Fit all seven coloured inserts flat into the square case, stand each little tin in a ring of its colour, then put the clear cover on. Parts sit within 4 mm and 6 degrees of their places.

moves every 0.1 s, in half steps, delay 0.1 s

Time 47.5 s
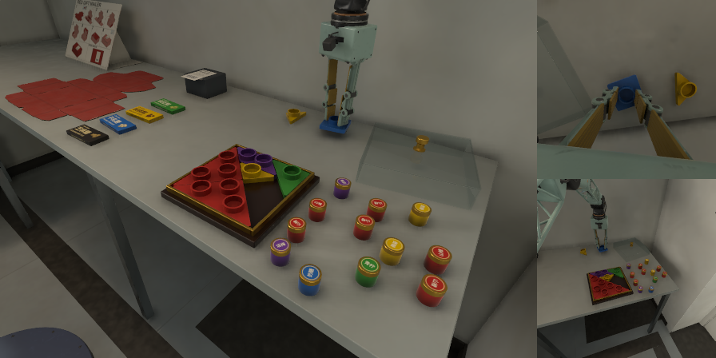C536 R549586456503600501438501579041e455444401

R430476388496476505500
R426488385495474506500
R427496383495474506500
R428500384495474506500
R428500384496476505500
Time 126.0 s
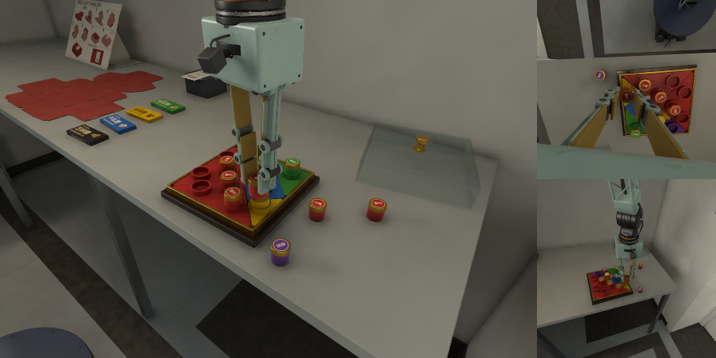C536 R491575363503600499432503573033e429389350

R390508564
R397516557
R422530543
R449540530
R477534515
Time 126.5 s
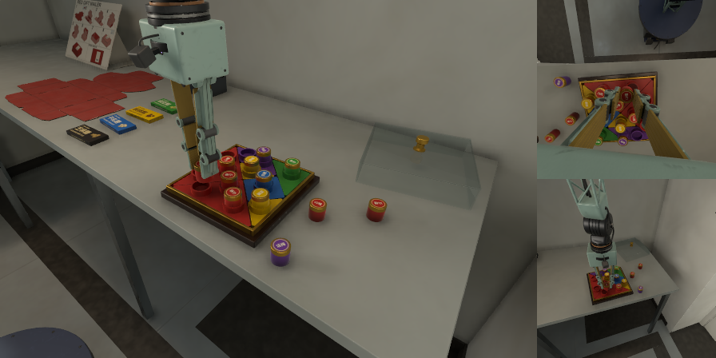C536 R469579375502600499432503573033e422386360

R492520504
R498508499
hold
hold
hold
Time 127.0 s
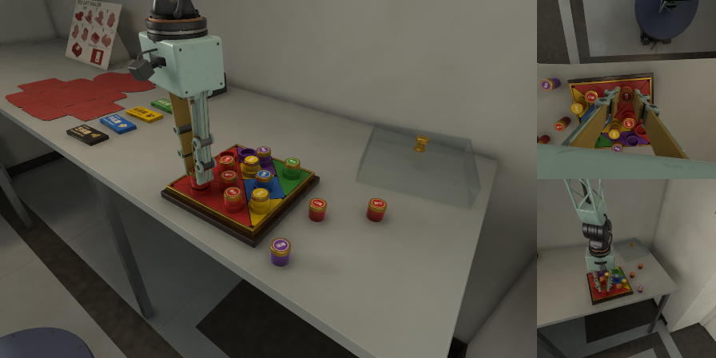C536 R467583376500600500432500573033e425389362

R502504501
R500508503
R500512503
R500514500
R501516498
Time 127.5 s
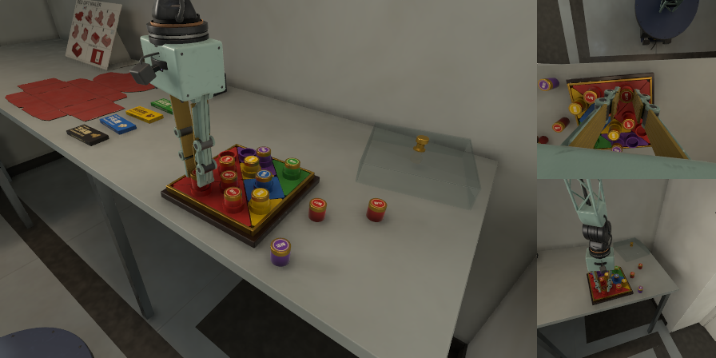C536 R467585377500600500432500573033e427391363

R500514500
R500508500
hold
R500502500
hold
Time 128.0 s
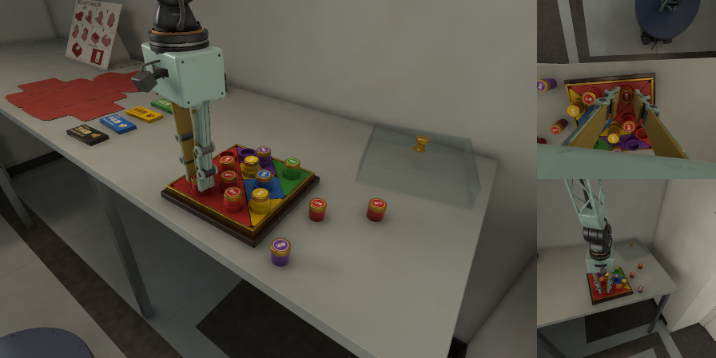C536 R467587377501600500432500573033e429392363

R500502500500500500510
R500502500500500500509
hold
hold
hold
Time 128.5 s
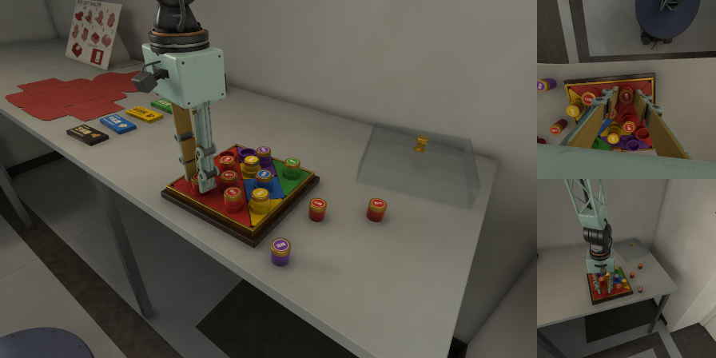C536 R467587377500600500432500573042e429392363

hold
R500486500
R500472500
R500462500
R501466498
R510478490
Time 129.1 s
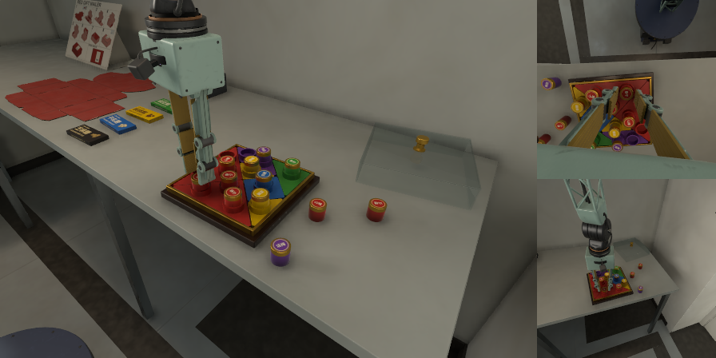C536 R467582377501600500432501573042e425389362

R524492478
R552500451
R576500429
R593500412
R596502409
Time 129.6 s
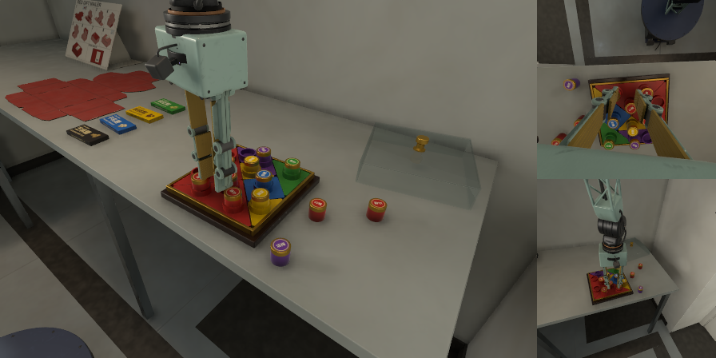C536 R480580365500600500432500573042e427389354

R597504407
R594512408
R583526419
R567536438
R544532460
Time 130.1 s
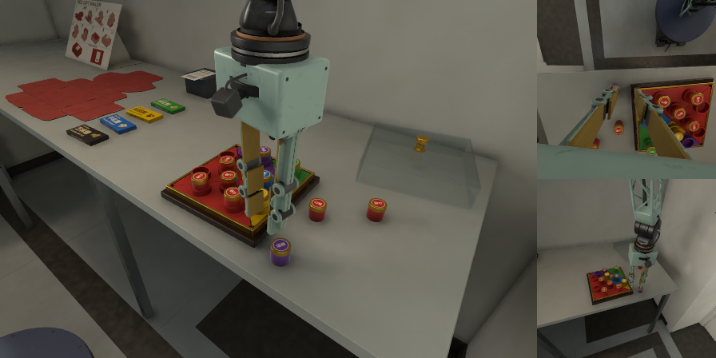C536 R503583342498600501432498573042e440397338

R522520479
hold
hold
hold
R500500500
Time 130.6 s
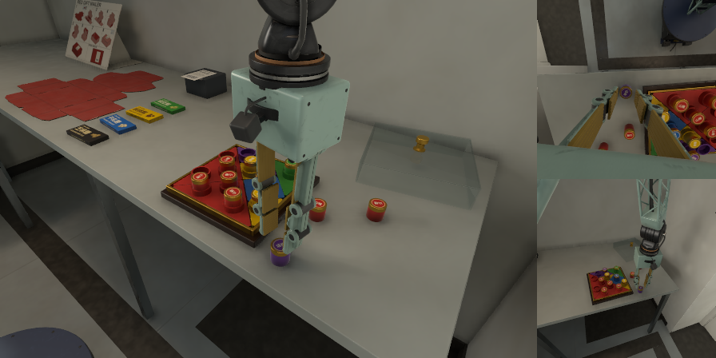C536 R507587338500600500432500573042e445402334

R500504500
R502520501
R503536500
R503540500
R500530500
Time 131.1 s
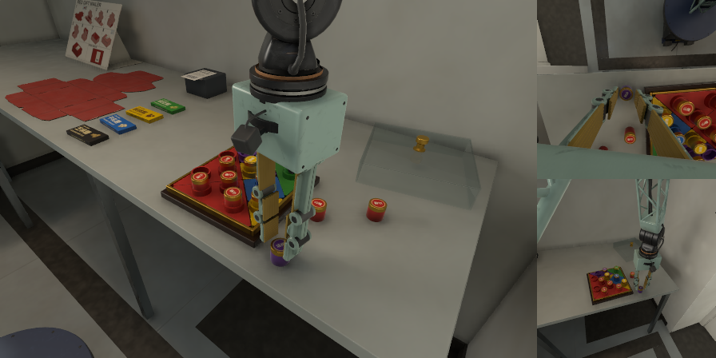C536 R508592338500600500432500573042e447404335

R500514500
hold
R500498500
hold
R500502500500500500486
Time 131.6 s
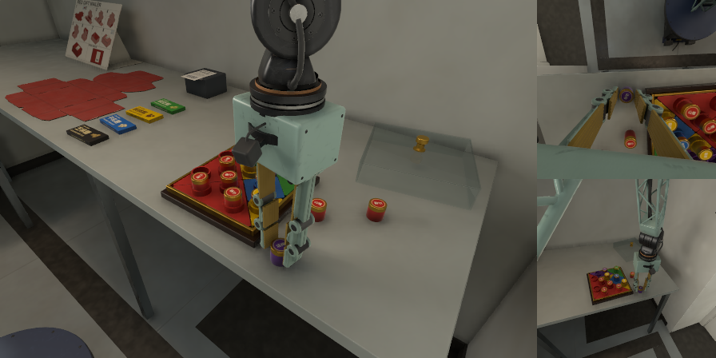C536 R508595338500600500432500573042e450407335

hold
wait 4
R500500500500500500494
hold
hold
R500488500
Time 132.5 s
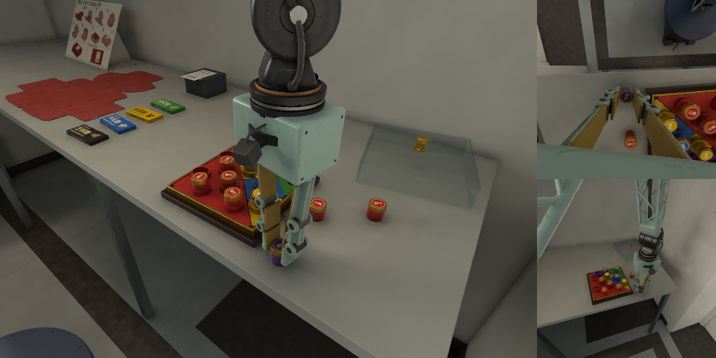C536 R508595338500600500432500573033e450407335

R500474503
R496448512500504500500
R493430527500508500500
R483424562499516502500
R474436597499526502500
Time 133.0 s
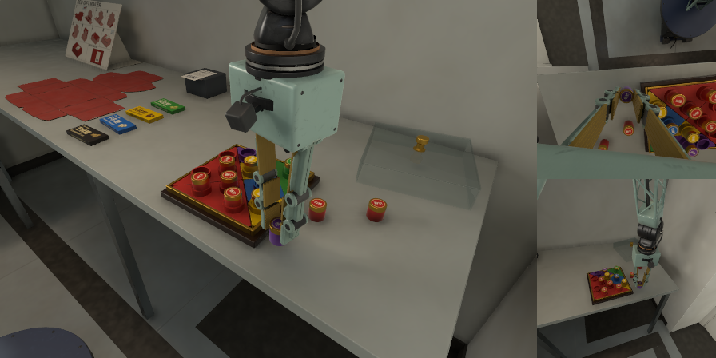C536 R507583342501600500435501576033e443400336

R469460621499532502500
R468478630502534501500
R467496634503534502500
R466500633503536502500
R467502631504536501500
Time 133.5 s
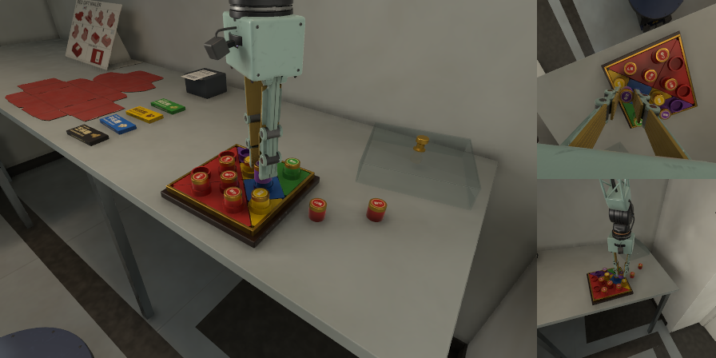C536 R499575374501600498461503592033e433394355

R467502631504534501500
R467502627506532502500
R470502614506530502500
R477508587504524501500
R485516558504516501500
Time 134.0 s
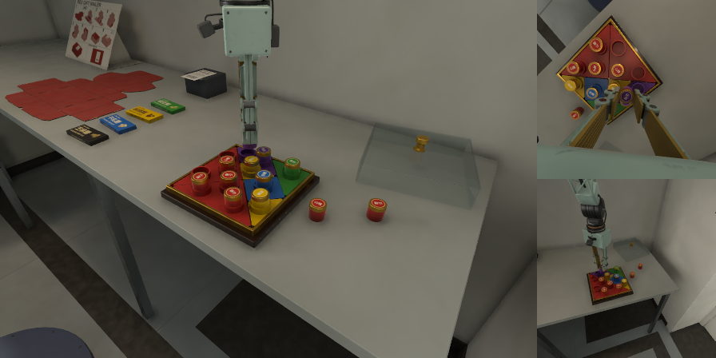C536 R490575407501600498491502600033e427396378

R493532530504508501500
R497540510
R500534500
R501520498
hold
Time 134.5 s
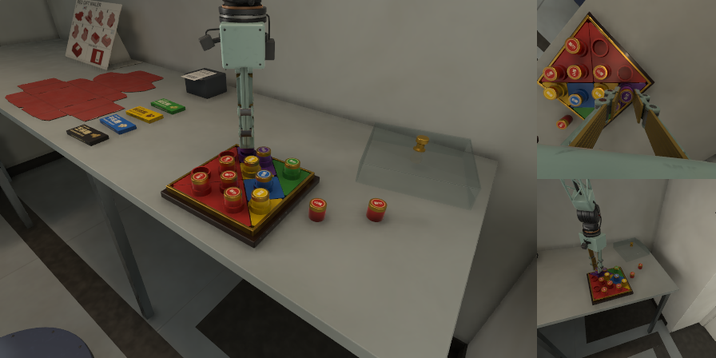C536 R489583411500600499495501600033e430400381

hold
hold
R499504502
R500508503
R502512501
R500514500
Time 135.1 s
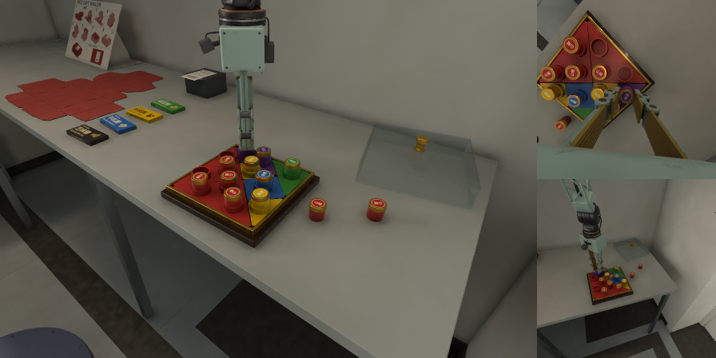C536 R489584412501600500495500600033e431401382

R500516500
R500514500
R500510500
hold
hold
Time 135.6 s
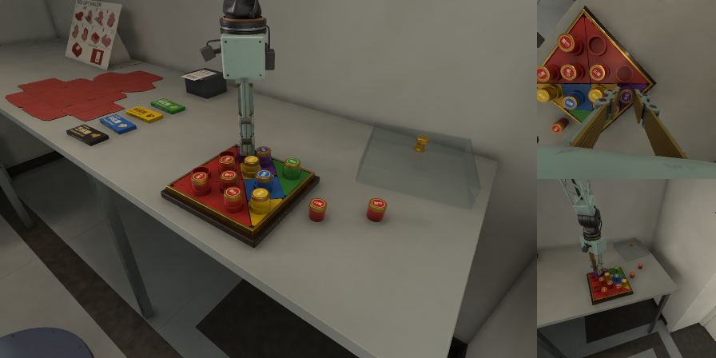C536 R489587412501600500495500600033e433403383

hold
R500500500500500500510
R500500500500500500509
hold
hold
hold
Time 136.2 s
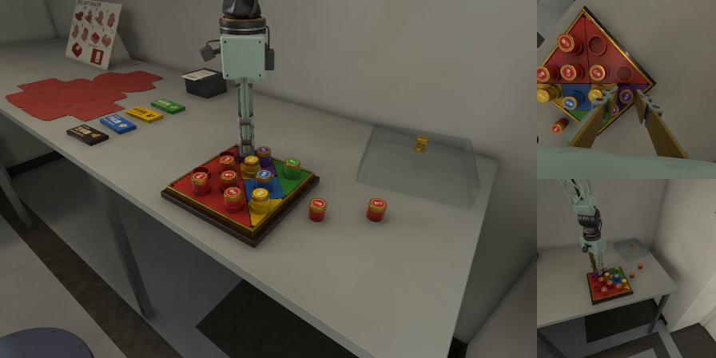C536 R489587412501600500495500600042e433403383

hold
R500486500
R500472500
R498462499
R501466498
R507478497
